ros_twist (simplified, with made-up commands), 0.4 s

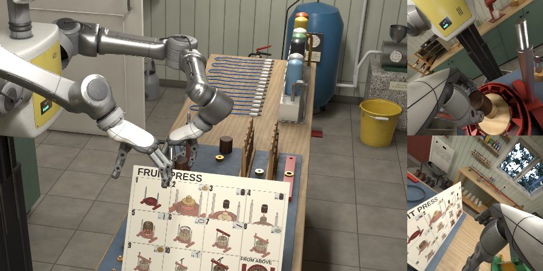R 536 -426 362, 0 0 -100, 100 0 0, 104, tips 9 -10 133, 25 112 135, 7 113 135, -11 113 131. L 538 -3 167, 0 1 -100, 98 21 0, 40, tips 14 -22 134, 26 -79 135, 7 -78 135, -11 -47 60. Base. Camera 898 -1660 1110, -15 88 -45, 98 18 2

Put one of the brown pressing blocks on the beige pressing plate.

right_twist: {linear: {x: 0.000, y: 0.000, z: 0.000}, angular: {x: 0.00, y: 0.00, z: 0.00}}
right_gripper: {position: 0.104}
right_thumb: {thumb_x: 0.000, thumb_y: 0.000, thumb_z: 0.000}
right_index: {index_x: 0.000, index_y: 0.000, index_z: 0.000}
right_middle: {middle_x: 0.000, middle_y: 0.000, middle_z: 0.000}
right_ring: {ring_x: 0.000, ring_y: 0.000, ring_z: 0.000}
left_twist: {linear: {x: 0.000, y: 0.000, z: 0.000}, angular: {x: 0.00, y: 0.00, z: 0.00}}
left_gripper: {position: 0.040}
left_thumb: {thumb_x: 0.002, thumb_y: 0.052, thumb_z: 0.010}
left_index: {index_x: 0.005, index_y: -0.030, index_z: 0.006}
left_middle: {middle_x: -0.002, middle_y: -0.023, middle_z: 0.006}
left_ring: {ring_x: 0.000, ring_y: 0.000, ring_z: 0.000}
cmd_vel: {linear: {x: 0.000, y: 0.000}, angular: {z: 0.000}}
